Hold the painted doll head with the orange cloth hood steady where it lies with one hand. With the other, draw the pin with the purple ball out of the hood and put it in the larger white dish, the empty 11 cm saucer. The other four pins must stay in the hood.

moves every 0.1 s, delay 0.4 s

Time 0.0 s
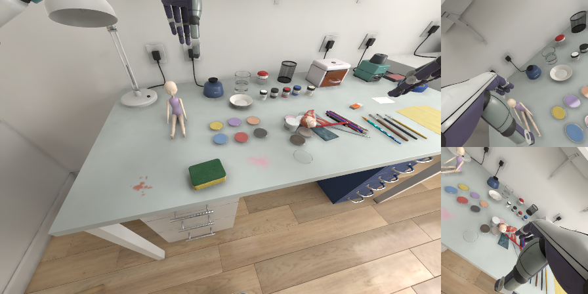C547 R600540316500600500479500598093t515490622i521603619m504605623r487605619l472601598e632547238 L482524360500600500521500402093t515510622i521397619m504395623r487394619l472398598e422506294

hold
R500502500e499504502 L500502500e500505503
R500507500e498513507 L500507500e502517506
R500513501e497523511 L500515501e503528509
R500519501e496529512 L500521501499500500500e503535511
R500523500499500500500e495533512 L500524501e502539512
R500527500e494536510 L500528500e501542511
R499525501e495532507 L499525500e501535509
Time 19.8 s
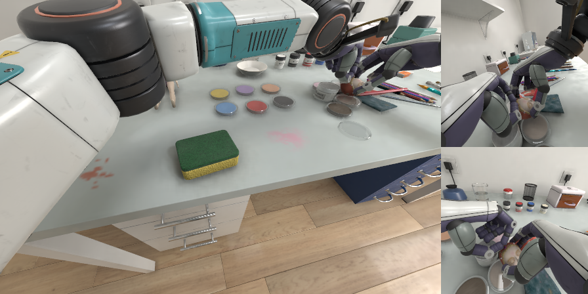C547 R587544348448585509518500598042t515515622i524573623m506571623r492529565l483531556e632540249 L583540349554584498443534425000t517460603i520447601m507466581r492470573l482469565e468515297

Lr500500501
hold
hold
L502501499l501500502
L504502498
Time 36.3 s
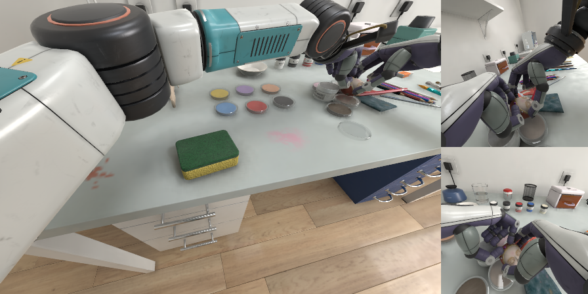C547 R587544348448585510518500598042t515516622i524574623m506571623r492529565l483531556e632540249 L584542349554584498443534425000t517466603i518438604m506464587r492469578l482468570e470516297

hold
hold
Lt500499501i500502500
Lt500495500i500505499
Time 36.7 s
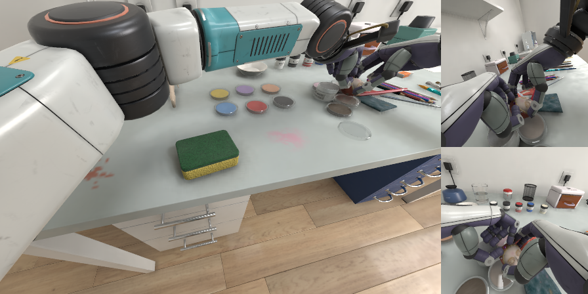C547 R587544348448585510518500598042t515516622i524574623m506571623r492529565l483531556e632540249 L584542349554584498443535425000t517466604i518438604m506464587r492469578l482468570e469516297

hold
Lt501500500i501505499
Lt500502500i501505499
hold
R500500499 Lt500498499i500502498m500500499r500500499
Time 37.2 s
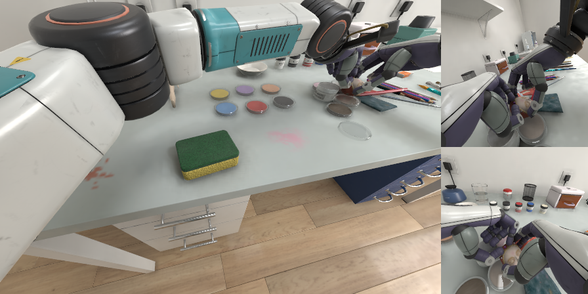C547 R588544348448585510519500598042t515516622i524574623m506571623r492529565l483531556e632540249 L584542348554584498443534425000t517464604i519441604m506464587r492469578l482468570e470516297

Lt501492497i501504496m501501496r500501496l501501497
Lt502488494i502508493m501502496l501501496
L500500500t501489494i502509494m500502496r500501496l502501496
Lt500492497i501507497m500502496r500501496l502500496
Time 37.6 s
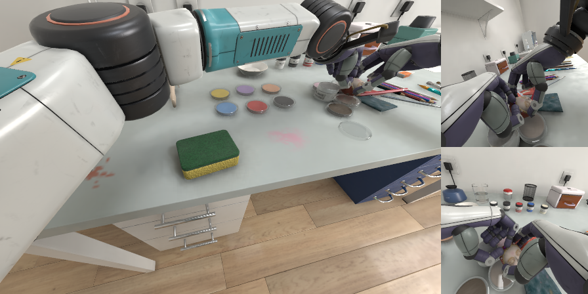C547 R587544348448585510519500598042t514516622i524574623m506571623r492529565l483531556e632540249 L584542349554584498443534425000t517466603i520446603m506464586r492469578l482468570e470516297

R499500500 Lt501491496i502508496m500502496r500501496l502500496
Lt501490495m500501496r500501496l501501496
L500500500t501489494i502510493m500501496r500501496l501501496
L498497500t501488493m500501496r500501496l500501496
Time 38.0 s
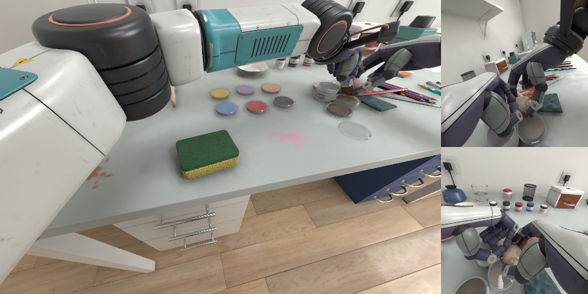C547 R588544348448585510519500598042t515516622i524574623m506571623r492529565l483531556e632540249 L584542348554584498443534425000t518460602i520448601m507466582r492470575l483469566e470516297

L497494500m500501496r500501496
Lm500501496r500501496
L499497500m500500496r500500496l500499498
hold
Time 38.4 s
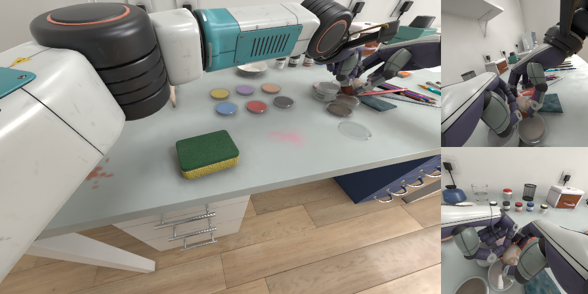C547 R588544348448585510519500598042t515516622i524574623m506571623r492529565l483531556e632540249 L584542348554584498443534425000t518460603i520448602m507467577r492471570l484470561e470516297

hold
L499498500m500500498r500500497
L498496499
L499496499
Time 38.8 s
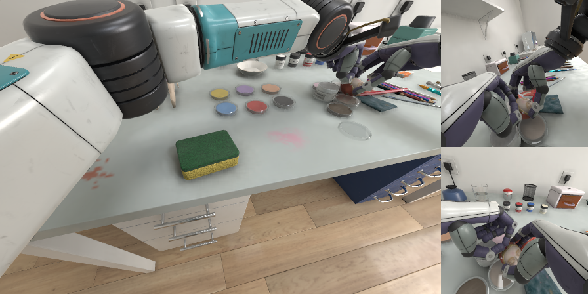C547 R587544348448585510519500598042t515516622i524574623m506571623r492529565l483531556e632540249 L583540349554584498443534425000t518460603i520448602m507468573r492472566l483470558e469515297

R500500500
R499500500
R499500500
hold
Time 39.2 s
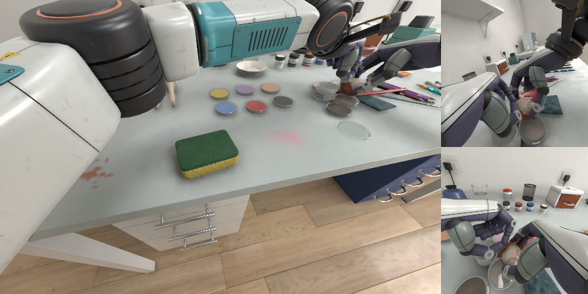C547 R587544348448585510519500598042t515516622i524574623m506571623r492529565l483531556e632540249 L583539349554584498443535425000t518459603i520448602m507468571r492472565l483469557e468515297

hold
hold
L501500499
L502500498
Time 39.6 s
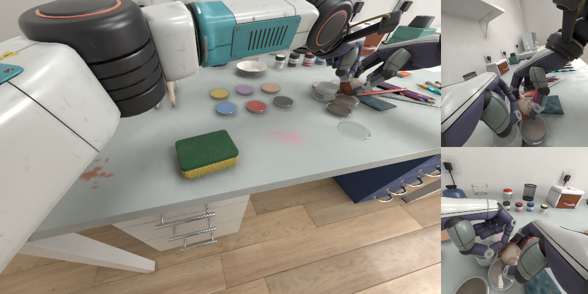C547 R587544348448585510518500598042t515516622i524574623m506571623r492529565l483531556e632540249 L583539349554584498444534425000t518459603i520448603m507468570r492472564l483469557e468515297

hold
R500500500
hold
L500499500
L499497500
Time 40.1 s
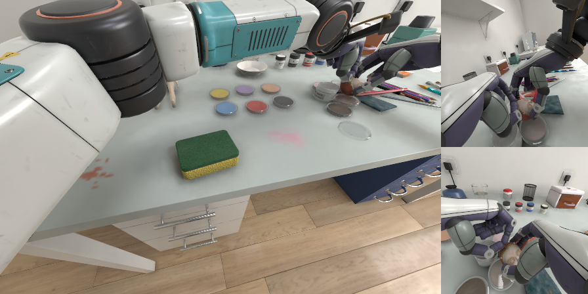C547 R587544348448585510519500598042t515516622i524574623m506571623r492529565l483531556e632540249 L583540349554584498444534425000t518459603i520448603m507468570r492472564l483469557e469515297

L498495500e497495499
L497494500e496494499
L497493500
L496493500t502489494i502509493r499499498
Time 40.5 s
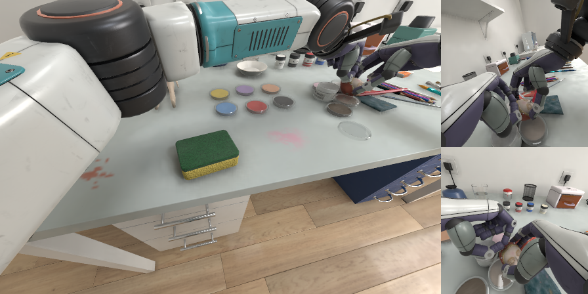C547 R587544348448585510518500598042t515516622i524574623m506571623r492529565l483531556e632540249 L583540348554584498443534425000t517459603i520448603m507468570r492472564l483469557e469515297

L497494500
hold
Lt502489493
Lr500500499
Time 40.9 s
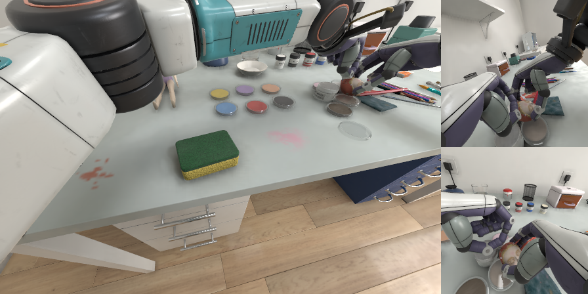C547 R587544348448585510519500598042t515516622i524574623m506571623r492529565l483531556e632540249 L582537349554584498443534425000t517458602i520449601m507468570r492472564l483469557e468513297

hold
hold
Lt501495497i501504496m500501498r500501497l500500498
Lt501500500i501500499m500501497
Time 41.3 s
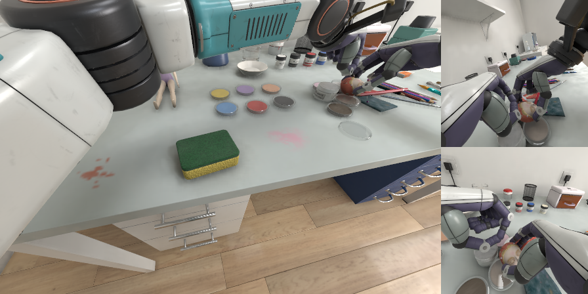C547 R587544348448585510519500598042t515516622i524574623m506571623r492529565l483531556e632540249 L581536349554584498443534425000t517458602i520449602m507468570r492471564l483469556e467513297

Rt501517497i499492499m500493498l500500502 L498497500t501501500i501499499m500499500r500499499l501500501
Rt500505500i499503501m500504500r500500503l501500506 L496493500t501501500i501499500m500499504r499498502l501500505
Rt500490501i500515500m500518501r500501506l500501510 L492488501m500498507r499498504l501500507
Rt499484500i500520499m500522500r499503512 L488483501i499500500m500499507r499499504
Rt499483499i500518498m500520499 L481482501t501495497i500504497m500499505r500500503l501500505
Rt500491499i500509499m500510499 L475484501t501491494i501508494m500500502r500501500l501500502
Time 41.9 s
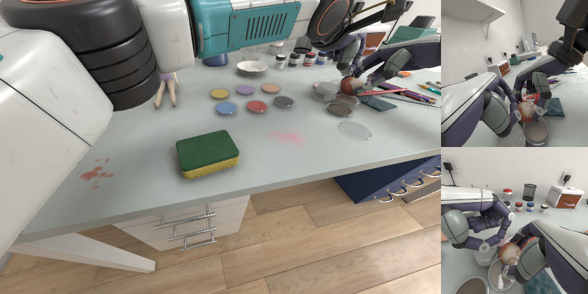C547 R587544348448585510519500598042t515516622i524574623m506571623r492529565l483531556e632540249 L581536349554584498443534425000t517459603i521448601m507469568r492472562l483469555e467512297

Rl500501505 L472488501t502490494m500501496r500500496l501500498e473493500
L471490500t501496498i501503498r500501496l501500496e472492499
R500498499500500499500l499501502 L472490500t500501501i500498501m500501496r500500496e474491498
R501496499499500497500l500500502 L475491500t500502501i500498501r500500497l501500500e478493498
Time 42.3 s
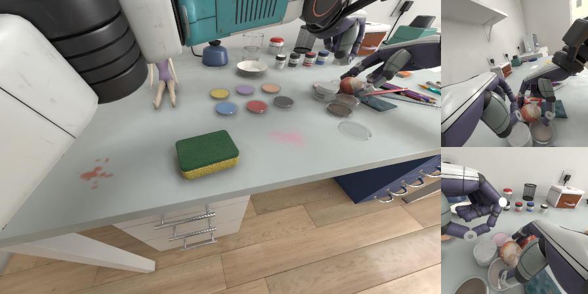C547 R587544348448585510519500598075t515503622i524592622m506592623r491531576l482532566e632540249 L576529349554584498444535425000t517459603i521448601m507467576r492470569l483469561e462510297

R503492499499499495500 L479492500m500499502r500499500l500500503e481497498
R505488498499499492500 L484493499t501499499i500501499m500499504r499499502l500500505e486500499
R506485498498499488500 L490496500t501493496i501506496m500499504e491500499
R506483499498499486500 L495499500t502489493i502509493m500500501r500500499l501500501e495499499
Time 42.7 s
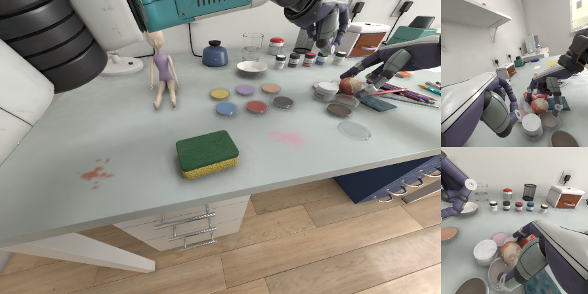C547 R588544348448585510519500598080t515500622i524595622m506595623r491532578l482532569e632540249 L563525350554584498444535425000t517458602i522448600m507468572r492471566l483469558e450507297

R507482498498498485500 L498499500t501491495i501507495m500501496r500500496l501500497
R508484494497498484500 Lt501497499i500502499
R508487490497499484500 Lt500502501i500498501m500501496r500500496l501500497
R508490486497499485500 Lm500500499l501500500
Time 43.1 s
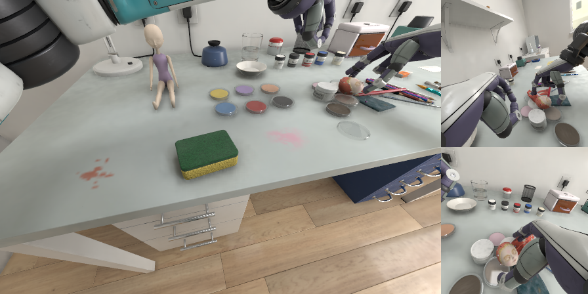C547 R590540348459591507517500598080t515500622i524595622m506595623r491532578l482532570e632535252 L556522350554584498444535425000t517459602i521448600m507467575r492470568l483469561e444506296

R507493484498498486500 Li500498500m500499503r500500501l501499503
R507495486498499488500 Lt501499499i501501499m500499505r499500503l500499505
R505497490498499491500 Lt501493496i501506496
Lt502489493i502510494m500500501r499500499l501500502
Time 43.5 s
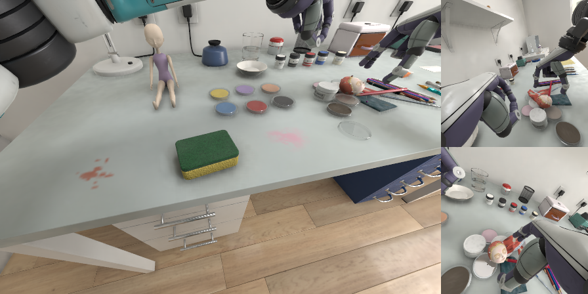C547 R594533345481598503515500599080t515500622i524595622m506595623r491532578l482532570e632529256 L556522350554584498444534425000t517459602i521448600m507468572r492470565l483470557e443505296

R500499498500500499500 Lt502491495i501507496m500501496r500500496l501500498
Lt501497499i500502499l501500496
Lt501502502i501498501m500501496r500500496
Lm500500499l501500500
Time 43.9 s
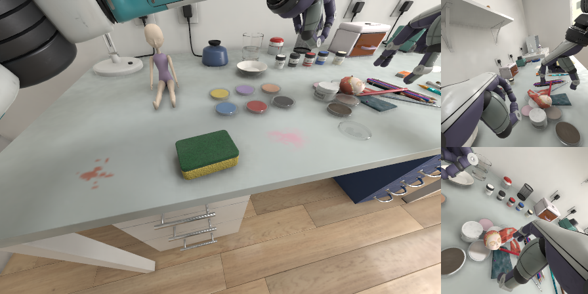C547 R598531339499600500513500599080t515500622i524595622m506595623r491532578l482532570e632528256 L556522350554584498443534425000t517459602i522448600m507467575r492470568l483469560e444505296

R500500500 Lm500499503r500500501l501500504
L499499500t500499499i500501499m500499505r500500503l501500505
Lt501493495i501505496l501500505
Lt502489492i502509493m500500501r500500499l501500501
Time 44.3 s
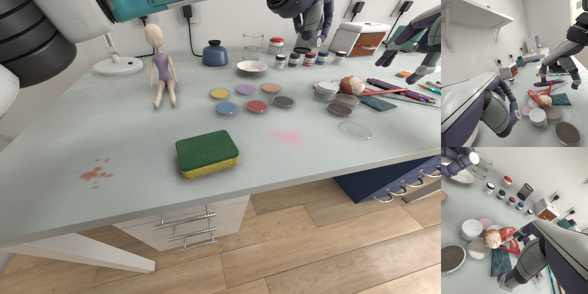C547 R598531339500600500513500599080t515500622i524595622m506595623r491532578l482532570e632528256 L556522350554584498443534425000t517459602i521448600m507468572r492471565l483469557e444505296

Lt501491494i500507495m500500496r500500496l501500498
Lt501498499i499501500m500501496l501500496
Lt500503502i500498501m500501496r500500496
Rt500499500i499501500m500496500 Lm500500499r499500498l501500500
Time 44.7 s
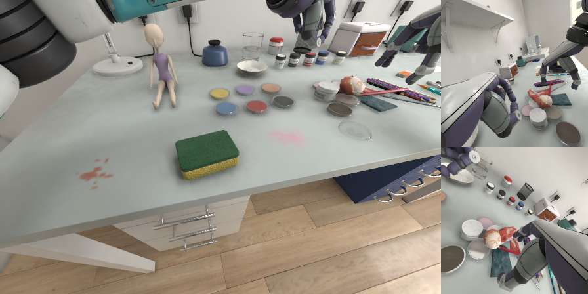C547 R598531339500600500513500599080t515500622i524595622m506595623r491532578l482532570e632528256 L556522350554584498443534425000t517459602i522448600m507467576r492471568l483469560e444505296

Rt499496500i496504499m499480497 Lm500499502r499500501l501500503
Rt500493500i494507498m498462489 Lm500499504r499500503l500499505
Rt500491500i494507497m499453475 Lt501499500i500501500m500499505r500500503l500499505
R500499499i495505498m501461469 Lr500500502
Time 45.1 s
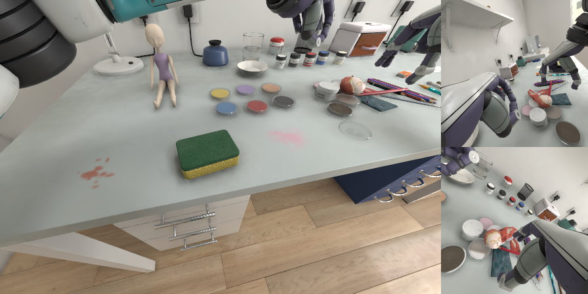C547 R598531339500600500513500599080t515500622i524595622m506595623r491532578l482532570e632528256 L556522350554584498443534425000t517459602i521448600m507468572r492471565l483469557e443505296

Rm501479478 Lm500499503r500500501l501500503
hold
Rm501497493 Lt500499499i500501500
Rt500501500i500499500 Lt500497499i500503500m500500501r499500500l501500502
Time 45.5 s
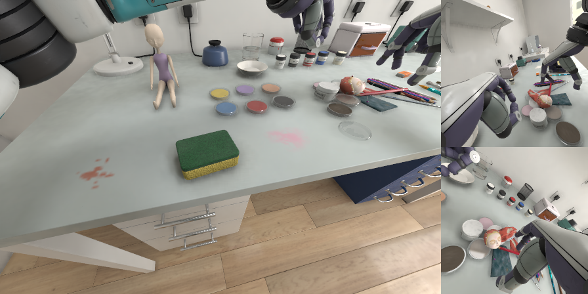C547 R598531339500600500513500599072t515494622i519601620m505559613r491532578l482532570e632528256 L556522350554584498443534425000t517460603i521447600m507467575r492471568l483469560e443505296

R499500500t500505500i500496501 Lt501492496i501507497r500500499l501500501
Rt500508500i500493502m500499499 Lt501490494i501508495m500501496r500500496l501500497
R499501500500501501500t500510500i500491503 Lt501496498i501503498r500501496
R499502499501502502500t500511500i499493502 Lt501500500i500499500m500501496r500501496l501500496
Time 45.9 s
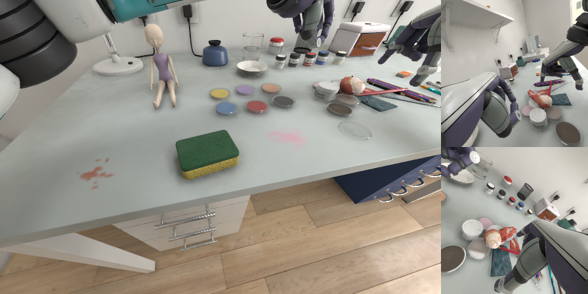C547 R598531339500600500513500599066t515490622i516603619m506538590r491532578l482532570e632528256 L556522350554584498443534425000t517460603i521447601m507466578r492471570l483469563e444505296

R500503499501503502500t500511500i499494501 Li500499500r500500497l501500499
R500502499501504503500t500511500i500494501 Lm500500501r499499500l501500502
R499503500501504503500t500510500i500492501 Lm500499503r499499501l501499503
R499504499501504503500t500507500i500492501 Lr499499502l500499504
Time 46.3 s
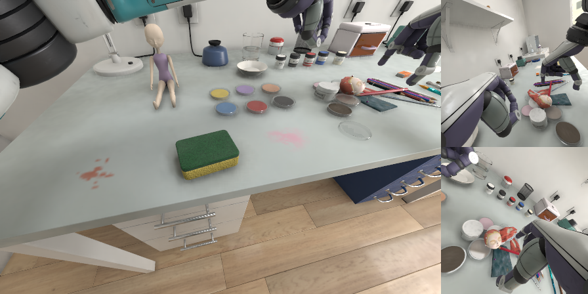C547 R598531339499600500514500599054t515497622i516597621m506537587r491532578l482532570e632528256 L556522350554584498443534425000t517458603i520449601m507467575r492471568l483469560e444505296

R500504499501504504500t500506500i500491501 Lm500499503
R500504499501505504500i500490501 Li500501500r500500501
R500505499501506504500t500504500i500489500 Ll501500502
R499505499501506504500t500504500i500490500
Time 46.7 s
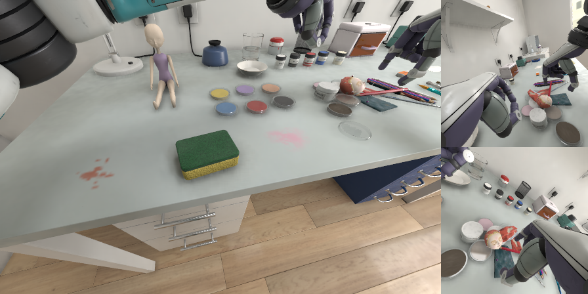C547 R597533339495600502519499598038t515510622i515588622m506536587r491532578l482532570e632530255 L556522350554584498443534425000t517460603i520447601m507467575r492471568l483469560e444505296

R499505499502505505500t500506500i500495500
R500505499502505505500t500507500i500494500 L500498499t500498499
R500506499501506504500t500507500i500493500
R498505500501505504500t500507500i500492499
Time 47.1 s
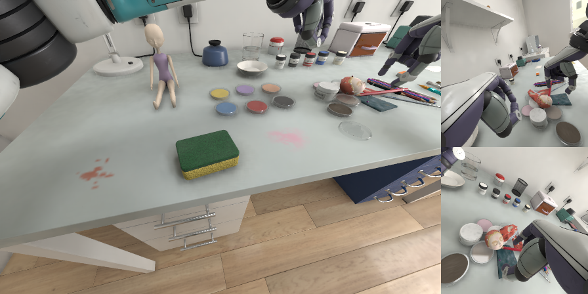C547 R597535339489599504527499596025t515516622i515577623m506536587r491532578l482532570e632532254 L556522350554584498443534425000t517460603i520448601m507466578r492470570l482469562e444505296

R498505500501505504500t500509499
R499505499501505504500t500505500i501496500 Li500502499
R499504499501504504500t500505500i500499500 L500500499t501498499
R500504499501503503500t500503500 Li500502500
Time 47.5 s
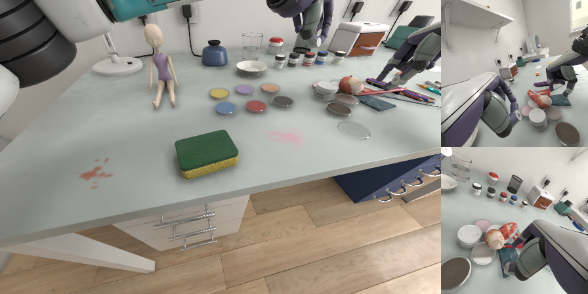C547 R596538339483598507535499594014t515523622i515568623m506536587r491532578l482532570e632535252 L556522350554584498444534425000t517459603i520448601m507466578r492470571l483469563e444505296

R501504499501502501500t500502499i500499500
R500504499t500507498i501493499m500499498r500499498l500500499
R499502499t500501500i500498500m499500500r500500499l500500501
R499502499i500501500m500500501 Li500501499
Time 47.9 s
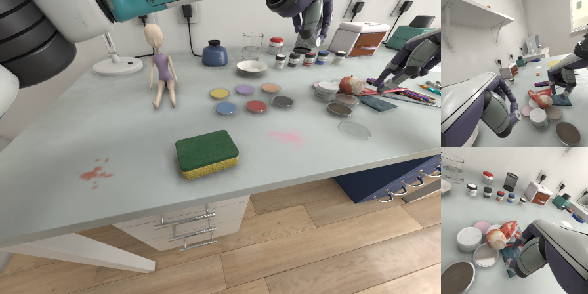C547 R596540339478597510541500591004t515531622i516562622m506536587r491532578l482532570e632537251 L556522350554584498444534425000t517459603i520448601m507466578r492470571l483469563e443505296

Rm500501501e501497497
hold
hold
Lt500498499
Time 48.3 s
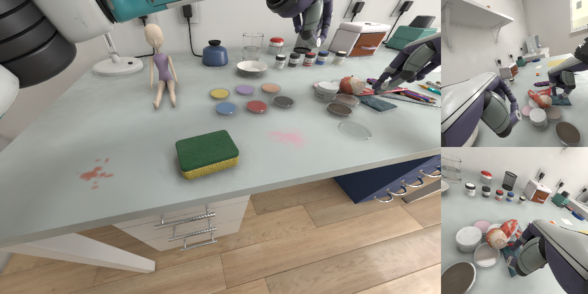C547 R596542339477597511543500590000t515536621i516558622m506536586r491531578l482532569e632539250 L556522350554584498443534425000t517460604i520448602m507466578r492470571l483469563e443505296

hold
hold
R500504500
R499508500
